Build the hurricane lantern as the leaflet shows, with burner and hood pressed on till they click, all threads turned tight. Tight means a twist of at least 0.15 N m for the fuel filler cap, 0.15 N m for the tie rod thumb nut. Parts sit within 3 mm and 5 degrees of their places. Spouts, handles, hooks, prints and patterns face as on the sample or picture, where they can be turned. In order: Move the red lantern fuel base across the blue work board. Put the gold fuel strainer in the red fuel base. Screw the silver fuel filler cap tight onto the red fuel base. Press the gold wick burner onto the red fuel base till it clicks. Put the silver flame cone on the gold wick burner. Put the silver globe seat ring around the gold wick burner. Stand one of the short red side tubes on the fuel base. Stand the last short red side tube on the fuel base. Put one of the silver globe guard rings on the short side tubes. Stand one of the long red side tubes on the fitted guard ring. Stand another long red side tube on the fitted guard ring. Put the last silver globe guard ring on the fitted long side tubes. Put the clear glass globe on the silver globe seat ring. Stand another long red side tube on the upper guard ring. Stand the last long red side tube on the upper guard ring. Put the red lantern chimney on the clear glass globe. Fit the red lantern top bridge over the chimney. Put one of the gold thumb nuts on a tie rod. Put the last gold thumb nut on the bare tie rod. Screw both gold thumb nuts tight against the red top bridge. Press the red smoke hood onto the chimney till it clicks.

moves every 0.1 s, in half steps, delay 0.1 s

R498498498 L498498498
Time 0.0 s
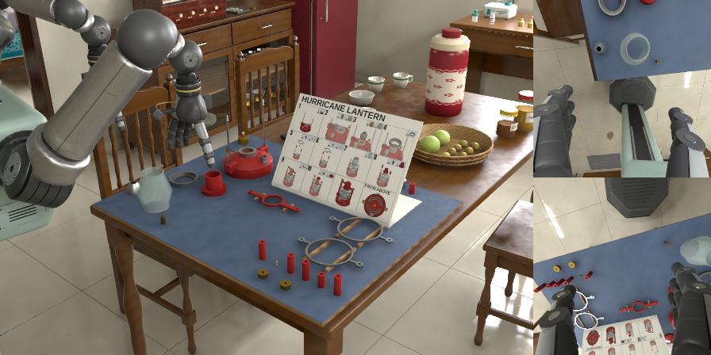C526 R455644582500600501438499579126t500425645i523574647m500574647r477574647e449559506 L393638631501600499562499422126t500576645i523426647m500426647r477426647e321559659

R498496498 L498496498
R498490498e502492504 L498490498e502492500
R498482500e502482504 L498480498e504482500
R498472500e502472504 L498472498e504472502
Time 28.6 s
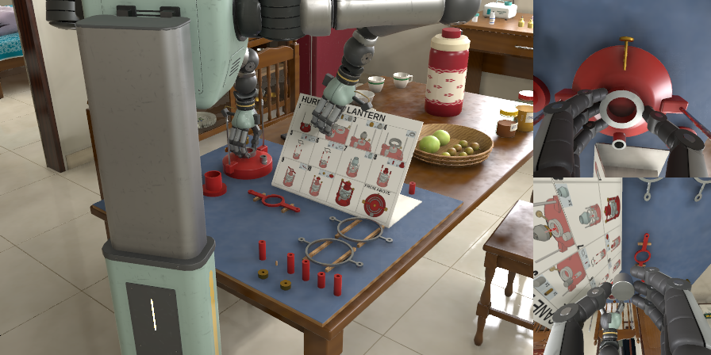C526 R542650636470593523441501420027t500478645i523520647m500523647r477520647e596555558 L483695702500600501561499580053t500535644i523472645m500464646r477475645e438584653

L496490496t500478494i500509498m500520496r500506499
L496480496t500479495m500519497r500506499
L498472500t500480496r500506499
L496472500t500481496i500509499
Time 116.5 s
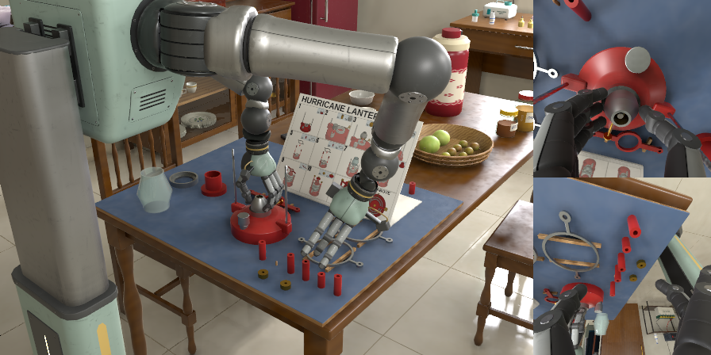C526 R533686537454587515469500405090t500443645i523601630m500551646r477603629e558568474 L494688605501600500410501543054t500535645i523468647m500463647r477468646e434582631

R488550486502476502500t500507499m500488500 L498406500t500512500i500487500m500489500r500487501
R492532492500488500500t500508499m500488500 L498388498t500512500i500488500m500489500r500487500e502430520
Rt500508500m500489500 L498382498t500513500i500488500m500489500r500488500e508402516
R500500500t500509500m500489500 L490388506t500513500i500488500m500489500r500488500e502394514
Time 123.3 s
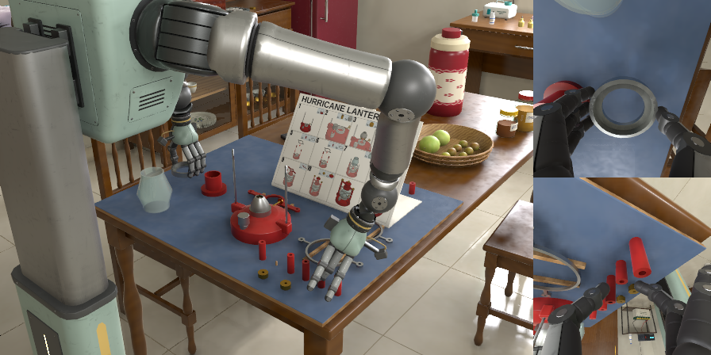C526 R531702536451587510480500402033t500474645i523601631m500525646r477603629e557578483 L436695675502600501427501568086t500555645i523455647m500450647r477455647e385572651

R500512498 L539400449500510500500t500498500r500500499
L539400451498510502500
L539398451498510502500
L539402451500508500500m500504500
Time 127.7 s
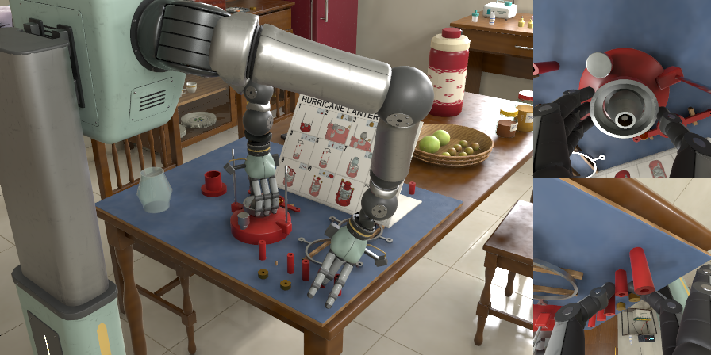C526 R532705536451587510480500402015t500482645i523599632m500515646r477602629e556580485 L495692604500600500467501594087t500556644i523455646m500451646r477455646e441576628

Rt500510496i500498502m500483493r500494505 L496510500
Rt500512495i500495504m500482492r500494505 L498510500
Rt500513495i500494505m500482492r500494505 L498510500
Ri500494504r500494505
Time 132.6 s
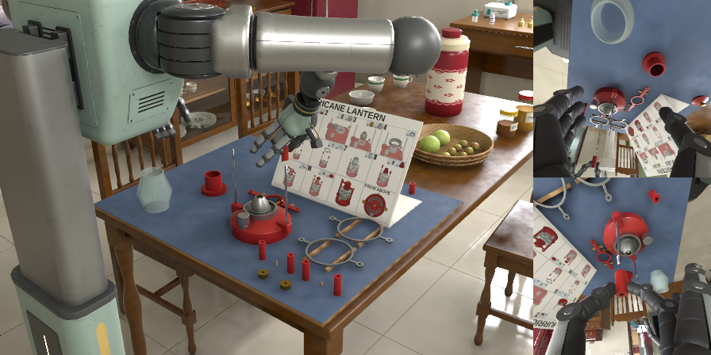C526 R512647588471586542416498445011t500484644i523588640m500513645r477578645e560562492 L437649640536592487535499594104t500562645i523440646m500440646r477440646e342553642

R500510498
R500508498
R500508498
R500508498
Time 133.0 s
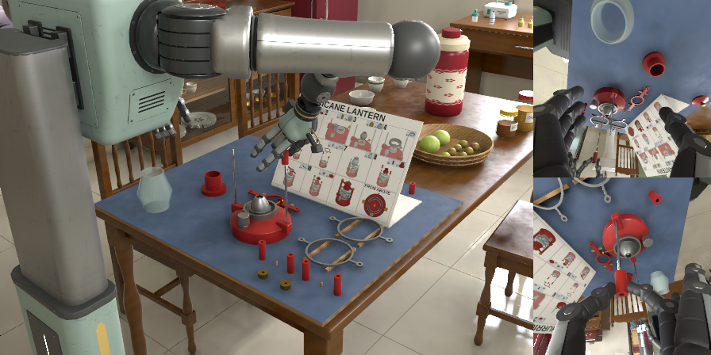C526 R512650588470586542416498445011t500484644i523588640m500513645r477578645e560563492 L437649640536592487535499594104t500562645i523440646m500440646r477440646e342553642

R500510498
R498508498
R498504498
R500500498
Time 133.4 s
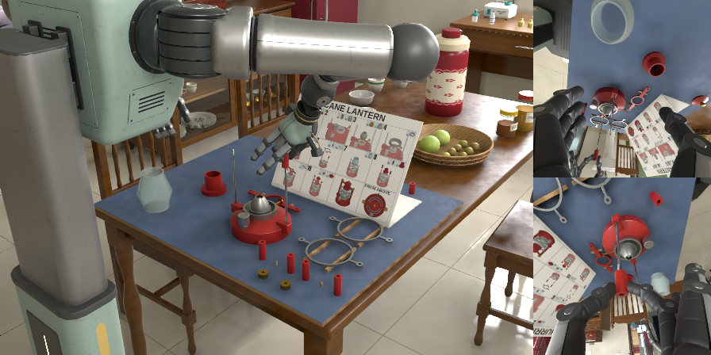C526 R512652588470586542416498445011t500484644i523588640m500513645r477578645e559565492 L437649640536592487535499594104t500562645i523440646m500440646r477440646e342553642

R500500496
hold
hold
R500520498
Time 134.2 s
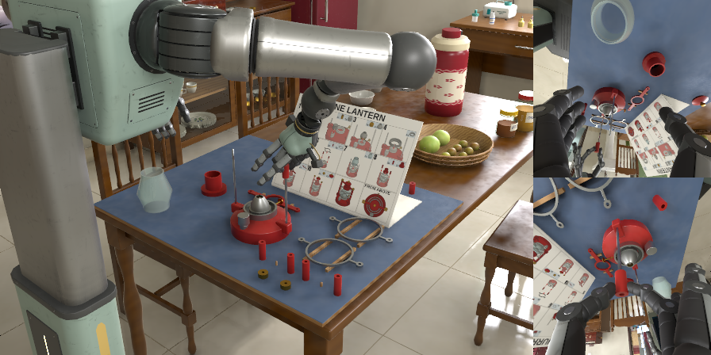C526 R512663588470586542416498445011t500484644i523588640m500513645r477578645e558571495 L437649640536592487535499594104t500562645i523440646m500440646r477440646e343553642

R500580498e490538518
R500580496
R500572498
R500562498
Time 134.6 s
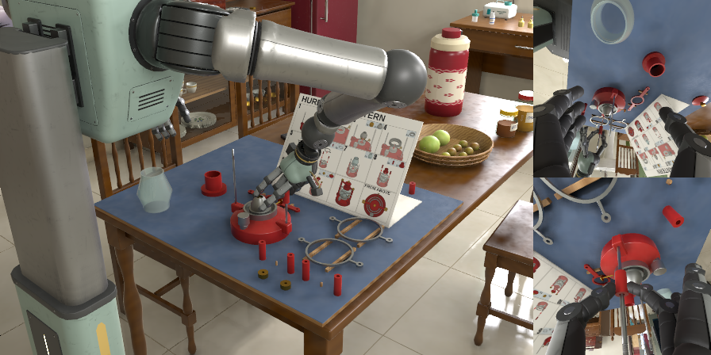C526 R512679588470586542417498445011t500484644i523588640m500513645r477578645e556578497 L437649640536593487535499594104t500562645i523440646m500440646r477440646e343552642

R500552498
R500538498
R498524498502500500500
R498510498
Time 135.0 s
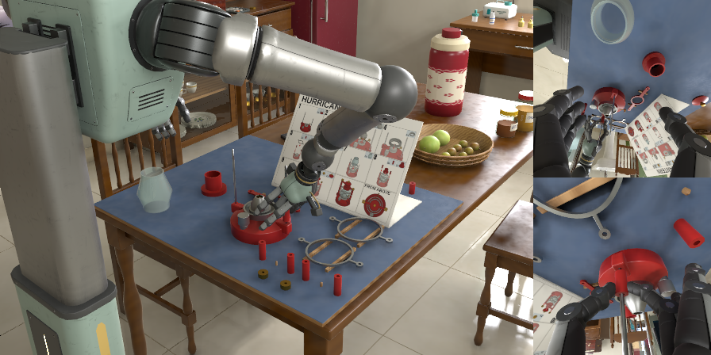C526 R513692588470586542416498445011t500484644i523588640m500513645r477578645e554585500 L437649640536592487535499594104t500562645i523440646m500440646r477440646e343552642

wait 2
Rt500510497m500487495
Rt500503499m500495499
Rt500499500m500501500
hold
Rt500499500
Rt500499500m500500499
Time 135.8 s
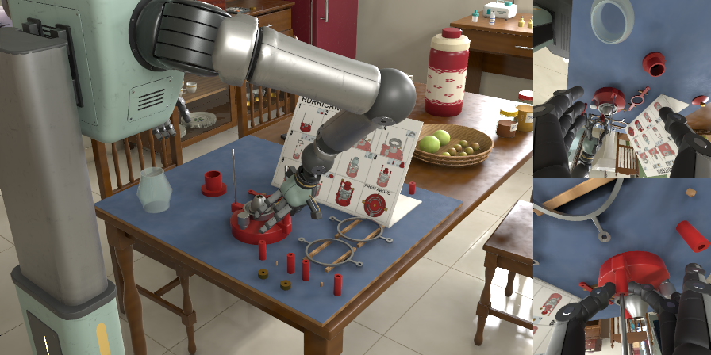C526 R512693588470586542416498445015t500482644i523588640m500515646r477578645e554586500 L437649640536592487535499594104t500562645i523440646m500440646r477440646e343552642

Rt500497500m500502500
Rt500492500i500505497m500508500r500508496
Rt500491500i500507495m500510501r500514492
Rt500494500i500505496r500517489
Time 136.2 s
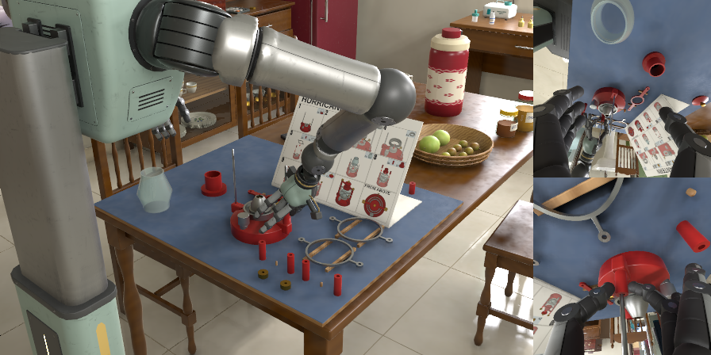C526 R512693588470586542416498445024t500478645i523590639m500519646r477582644e554586500 L437649640536592487535499594104t500562645i523440646m500440646r477440646e343552642

Ri500509492r500513491
Ri500509493r500511492
hold
Rr500505496
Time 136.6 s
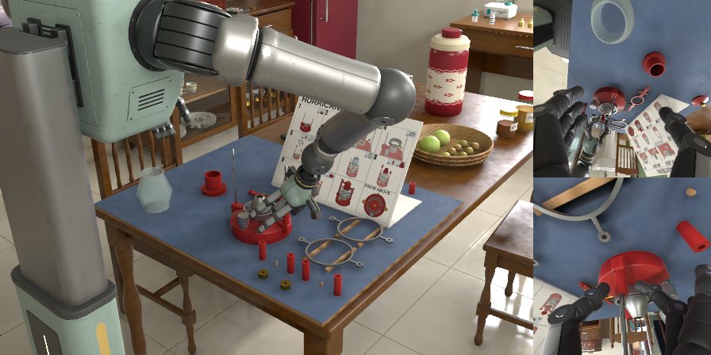C526 R512693588470586542416498445034t500474645i523600632m500525646r477598633e554586500 L437649640536592487535499594104t500562645i523440646m500440646r477440646e343552642

hold
Ri500501499r500502498
R500496498
R502480494
R504464492
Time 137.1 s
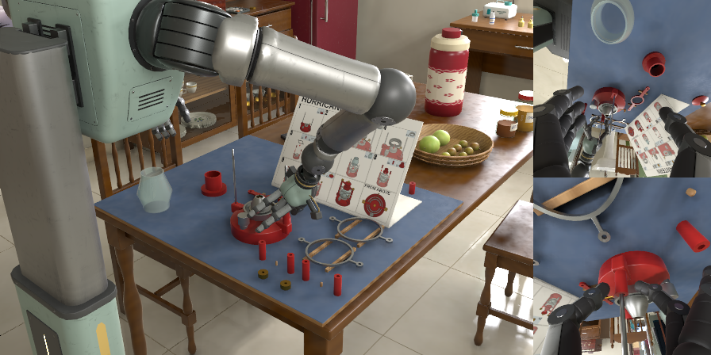C526 R512693588470586542416498445034t500474645i523602629m500525646r477602629e554586500 L437649640536592487535499594104t500562645i523440646m500440646r477440646e343552642

R504474492
R504492490498500498500
hold
R500500498
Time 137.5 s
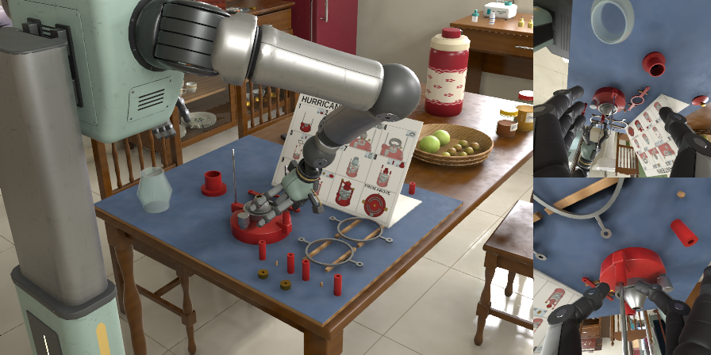C526 R513688587471586542416498445034t500474645i523603629m500525646r477602629e555583498 L437648640536592487535499594104t500562645i523440646m500440646r477440646e343552642

hold
hold
R512480486500494500500
R529458473498486498500
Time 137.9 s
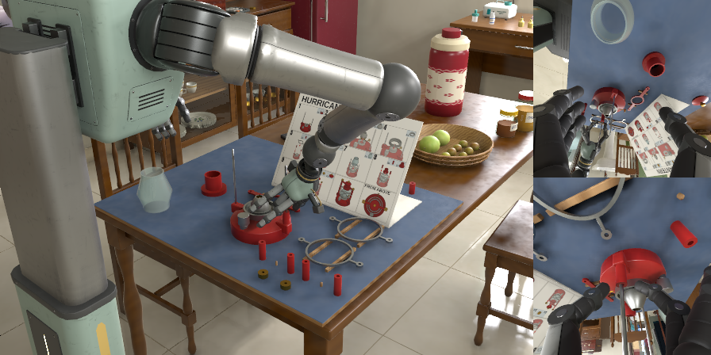C526 R513688587471586542416498445034t500474645i523603629m500525646r477602629e555583498 L437649640536592487535499594104t500562645i523440646m500440646r477440646e343552642

R543436459494478496500e518440478
R553422449492472494500
R561414445492468492500
R563410443492466492500
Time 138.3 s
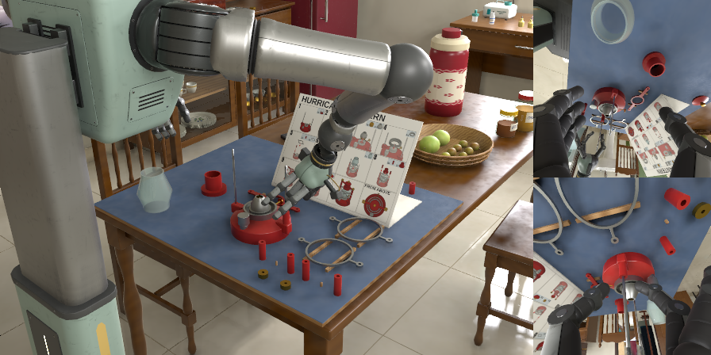C526 R522676579468588534426499433034t500474645i523603629m500525646r477602629e558571492 L437649640536592487535499594104t500562645i523440646m500440646r477440646e343552642

R561408443492466492500
R561410443494468492500
R561410441494468492500
R563410441494466490500e494442480
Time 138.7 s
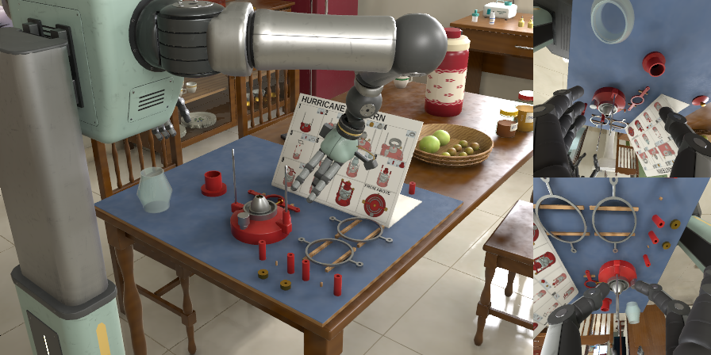C526 R536656566467592522444500417034t500474645i523603629m500525646r477602629e560558482 L437649640536592487535499594104t500562645i523440646m500440646r477440646e343552642

R567412443494464490500
R571420447494464490500
R587436456496460488500
R603450464496456486500
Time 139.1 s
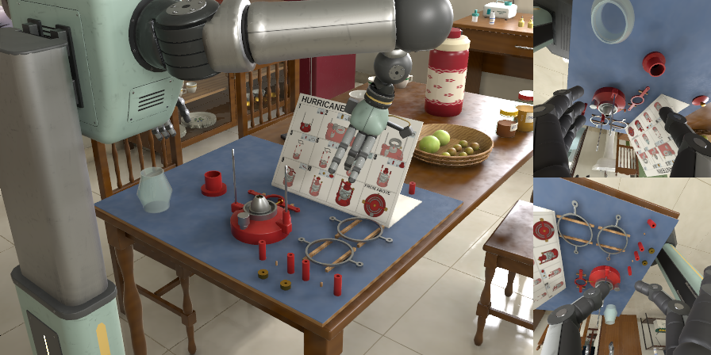C526 R550638554470595510468500405034t500474645i523603629m500525646r477602629e559546477 L437648640536592487535499594104t500562645i523440646m500440646r477440646e343553642

R611466472496452484500e497452548
R614478478498452484500e495450556
R618480480500452484500e495464554
R616482478502454484500e495476548
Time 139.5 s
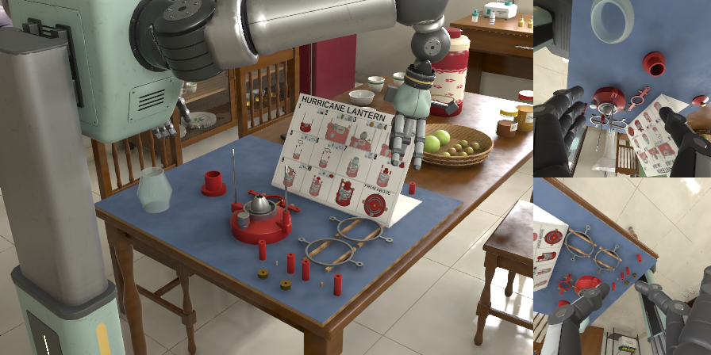C526 R574630547478598500502501400034t500474645i523603629m500525646r477602629e558537483 L437648640536593487535499594104t500562645i523440646m500440646r477440646e343552642

R604482480502458484500e495484544
R588484484502464486500e497496538
R564490487502474490500e499504530
R542494491502482494500
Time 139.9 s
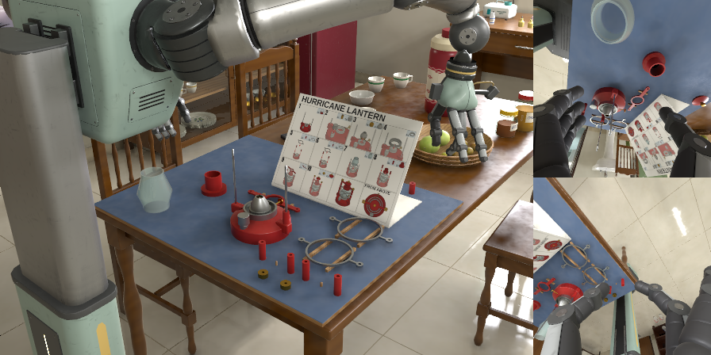C526 R597627543489599497533501406034t500474645i523603629m500525646r477602629e557534492 L437649640536593487535499594104t500562645i523440646m500440646r477440646e343553642

R522496494502490496500
hold
hold
hold
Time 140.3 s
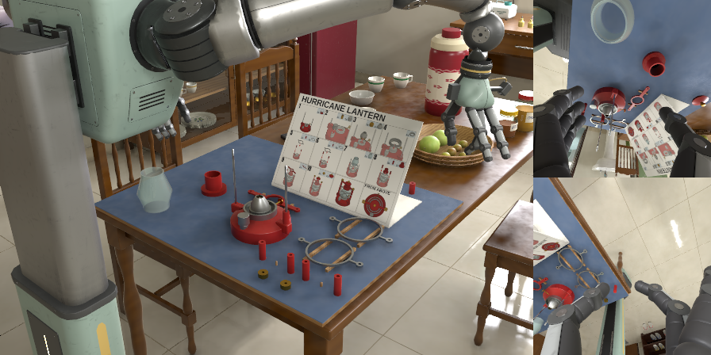C526 R603626542492600497541501409034t500474645i523603629m500525646r477602629e557534494 L437649640536593487535499594104t500562645i523440646m500440646r477440646e343553642

hold
R498498500
hold
R496498500
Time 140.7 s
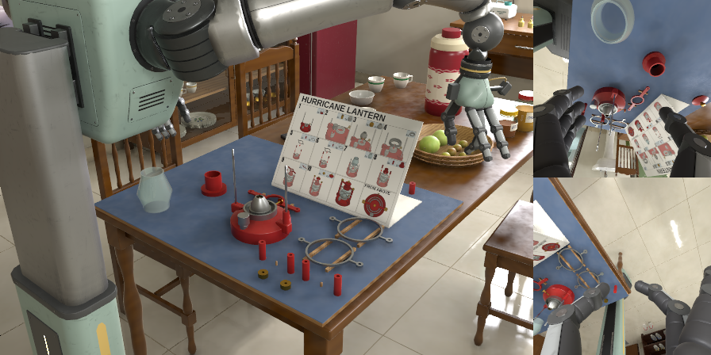C526 R603626542492600497541501409034t500474645i523603629m500525646r477602629e557534494 L437648640536593487535499594104t500562645i523440646m500440646r477440646e343553642

hold
hold
hold
B503500503
B510498513
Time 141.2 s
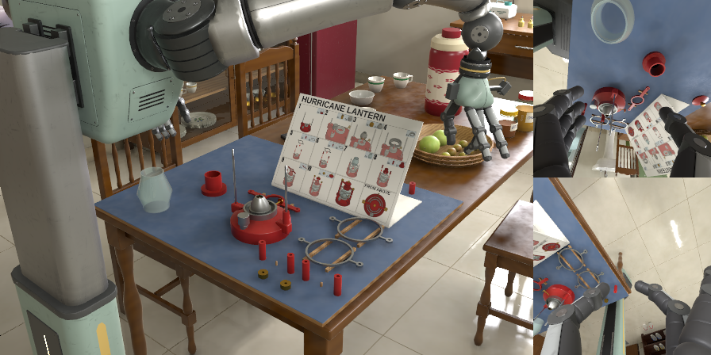C526 R603626542492600497541501409034t500474645i523603629m500525646r477602629e557534494 L437648640536593487535499594104t500562645i523440646m500440646r477440646e342553642

R498500500 B521495527
B530492539
B539490550
B544490557
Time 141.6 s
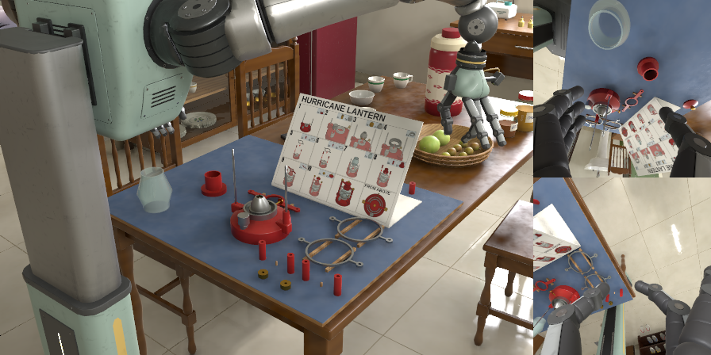C526 R606626560493600497547501412034t500474645i523603629m500525646r477602629e565534510 L434648645537592490528499596104t500562645i523440646m500440646r477440646e340552642

B548489561
B548489562
B547490562
B542491556
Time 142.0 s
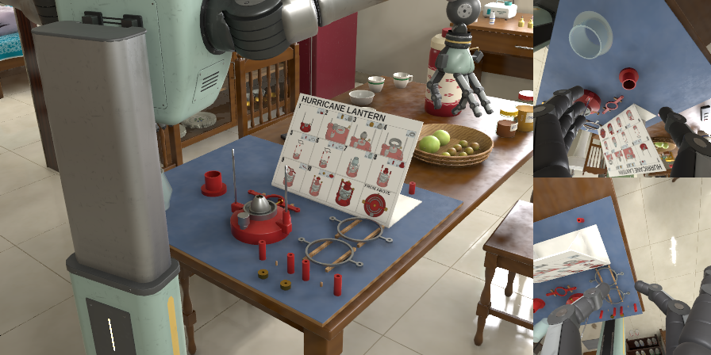C526 R613627609493600495563501422034t500474645i523603629m500525646r477602629e580534550 L427649660538593497510499600104t500562645i523440646m500440646r477440646e335553638

B536492548
B528493537
B518495523
B508498510
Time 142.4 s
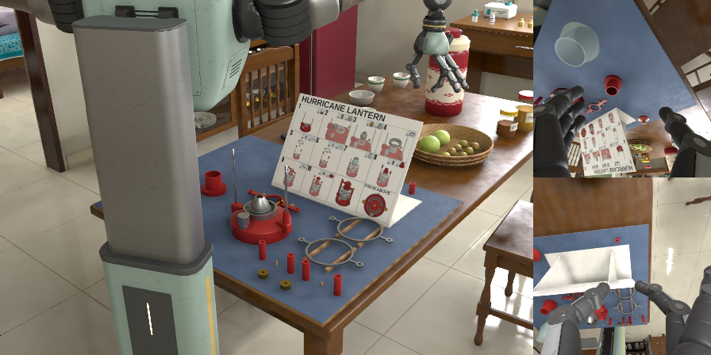C526 R609627647494600494574501432034t500474645i523603629m500525646r477602629e586534583 L418649671538593502495500600104t500562645i523440646m500440646r477440646e330553634

hold
hold
hold
hold
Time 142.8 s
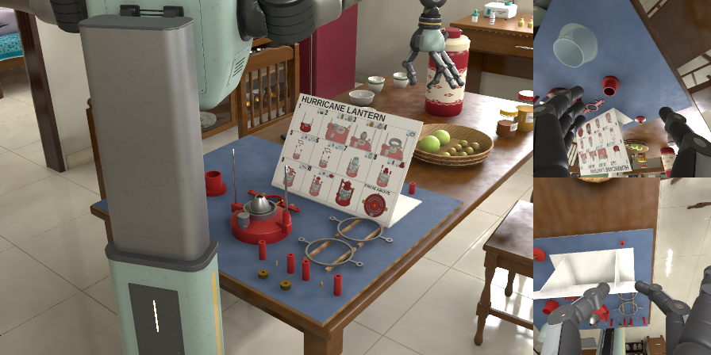C526 R608626650494600495575501434034t500474645i523603629m500525646r477602629e587534587 L417648671538592504493499600104t500562645i523440646m500440646r477440646e329553634

hold
hold
hold
hold
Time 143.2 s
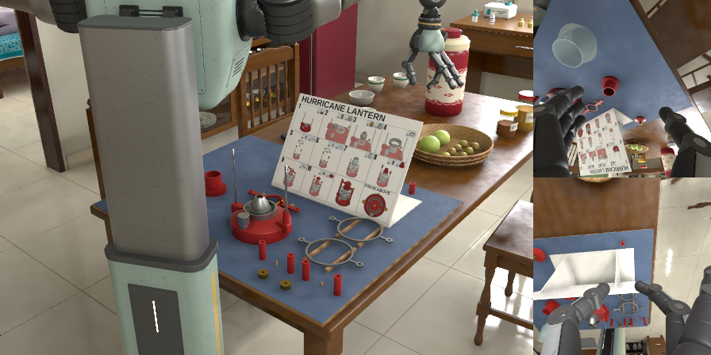C526 R608627652494600494575501434034t500474645i523603629m500525646r477602629e586534588 L417649672538593503493499600104t500562645i523440646m500440646r477440646e330553635

R498496494
R498500496
R498520498
R498544500
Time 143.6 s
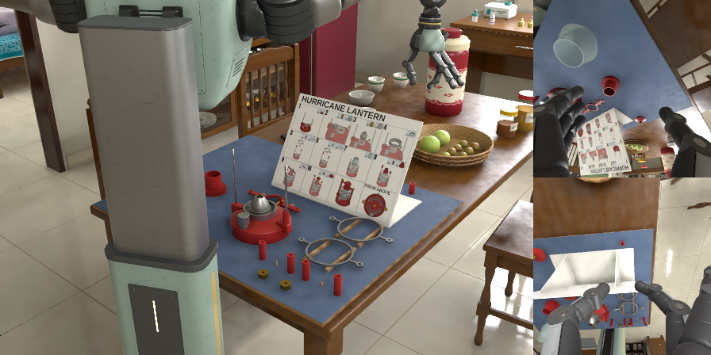C526 R608627651494600495575501434034t500474645i523603629m500525646r477602629e587535588 L417648671538592503493499600104t500562645i523440646m500440646r477440646e330553634

R500572498
R500594496
R500604494e504568514
R498608494e498574518
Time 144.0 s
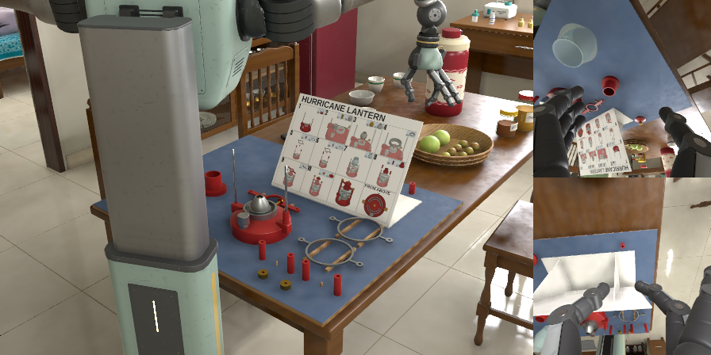C526 R608642651494600494575501434034t500474645i523603629m500525646r477602629e587542590 L417649671538593503493499600104t500562645i523440646m500440646r477440646e330553634

R500612494e494580522
R498608496
R498610494
R498606496
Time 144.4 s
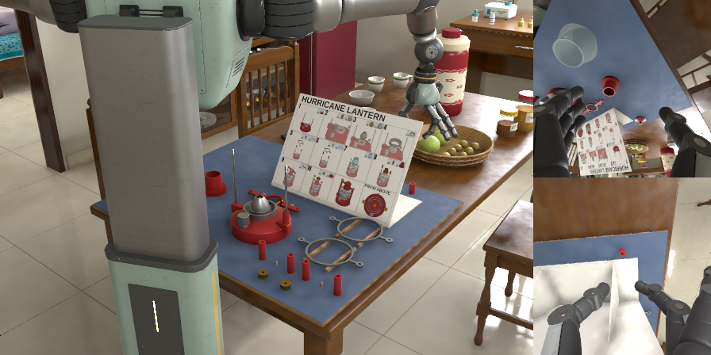C526 R608669650494600494575501434034t500474645i523603629m500525646r477602629e585562595 L417649671538593503493499600104t500562645i523440646m500440646r477440646e330552634

R498594496
R498578496
R500560496
R500540498
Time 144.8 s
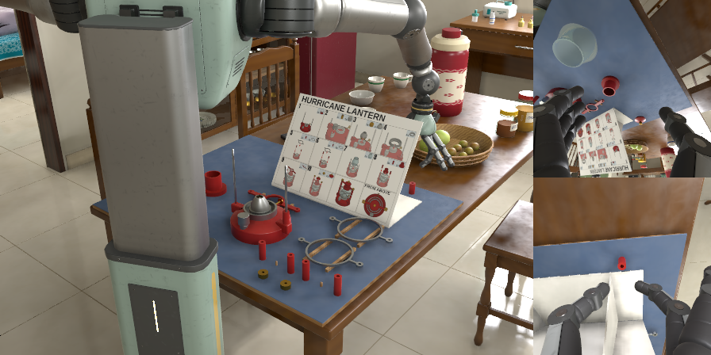C526 R608688650494600494575501434034t500474645i523603629m500525646r477602629e580573599 L417648671538593503493499600104t500562645i523440646m500440646r477440646e330552634

R498518498
R498504498
hold
hold
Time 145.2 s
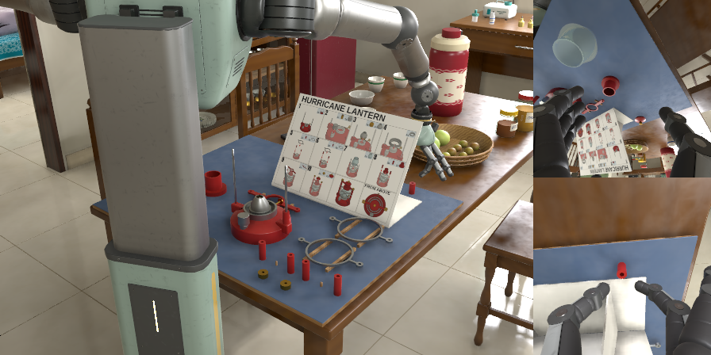C526 R608694650494600494575501434034t500474645i523603629m500525646r477602629e577578601 L417648671538593503493499600104t500562645i523440646m500440646r477440646e330552634

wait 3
R500496496
hold
R498498496
hold
hold
R498514496
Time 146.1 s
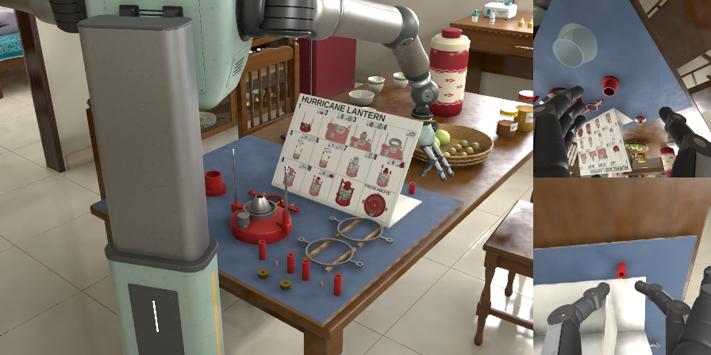C526 R609694649494600494575501434034t500474645i523603629m500525646r477602629e578578601 L417648671538593503493499600104t500562645i523440646m500440646r477440646e330552634

R498532496
R498540496
R498538498
R500530498
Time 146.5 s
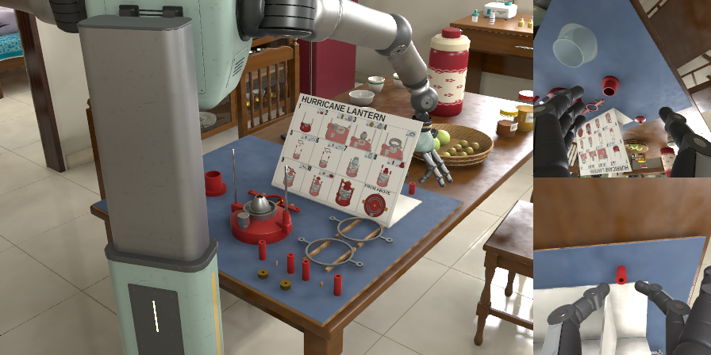C526 R608700649494600494575501434034t500474645i523603629m500525646r477602629e573583603 L417648671538593503493499600104t500562645i523440646m500440646r477440646e330552634

R498520498
R498508496
hold
hold
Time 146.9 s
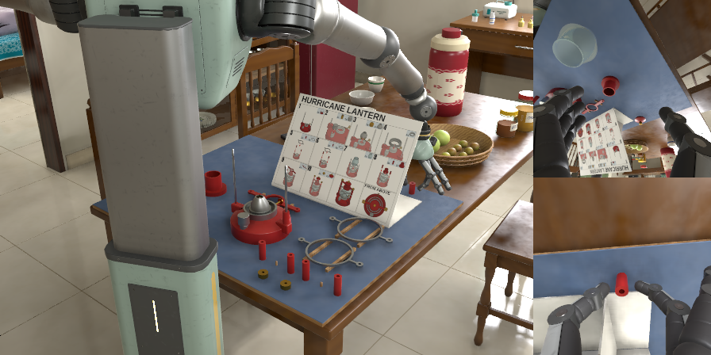C526 R608705649494600494575501434034t500474645i523603629m500525646r477602629e568590605 L417649671538593503493499600104t500562645i523440646m500440646r477440646e330552634

R498498496
hold
Rt500501500m500499500
Rt500505500m500495500
Rt500508500m500492500
Rt500510500m500489500
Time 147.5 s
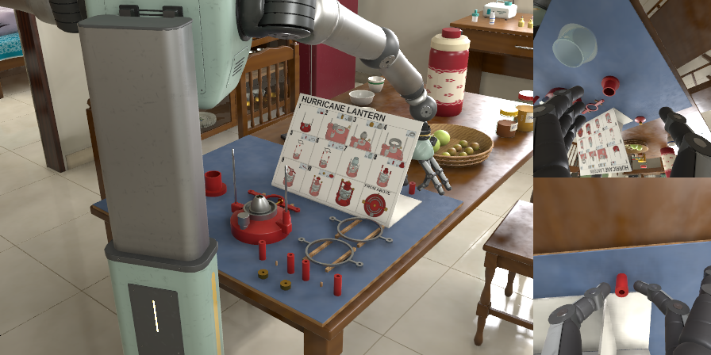C526 R608705649494600494575501434026t500477645i523603629m500521647r477602629e568590605 L417649671538592503493499600104t500562645i523440646m500440646r477440646e330552634

Rt500503500i500499501m500495499r500499501
Ri500499500m500499500r500501500
Rt500501500m500499500
Rt500506498i500498502m500491497r500498502
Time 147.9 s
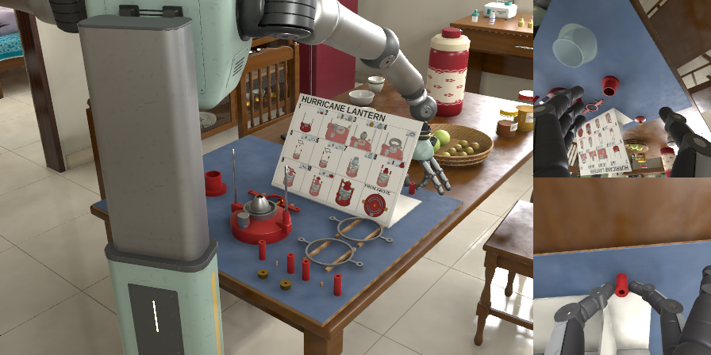C526 R608705649494600494575501434018t500481645i523601630m500516646r477603629e568590605 L417649671538593503493499600104t500562645i523440646m500440646r477440646e330552634

Rt500511496i500497503m500483493r500494505
Rt500514495i500494505m500480491r500494505
Rt500513495i500494505r500494505
Ri500494505m500482492r500494505
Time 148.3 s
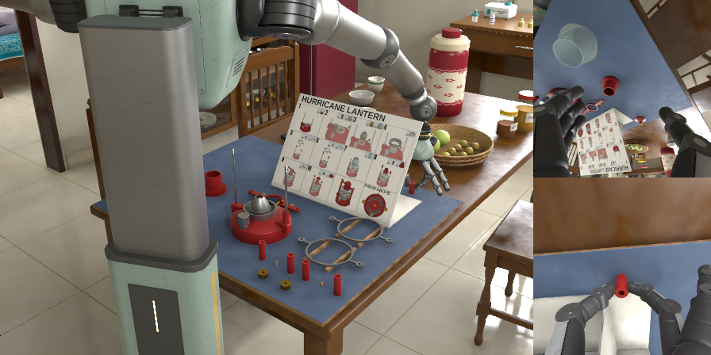C526 R608705649494600494575501434012t500483644i523597634m500513645r477597634e568590605 L417649671538593503493499600104t500562645i523440646m500440646r477440646e330552634

Ri500493505r500494505
Rt500510496i500493505m500485494r500493505
Rt500506498i500493504m500491497
Rt500504499i500493504m500493498
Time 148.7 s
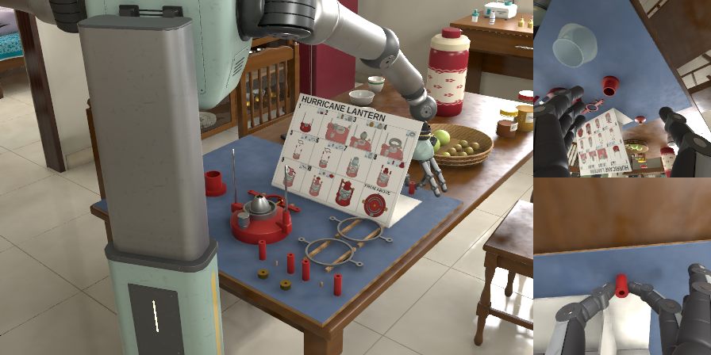C526 R609705649494600494575501434013t500483644i523590639m500514646r477590639e568590605 L417649671538592503493499600104t500562645i523440646m500440646r477440646e330552634

Ri500494504r500497502
Ri500494503m500492497
R498496494t500505498i500496502
hold
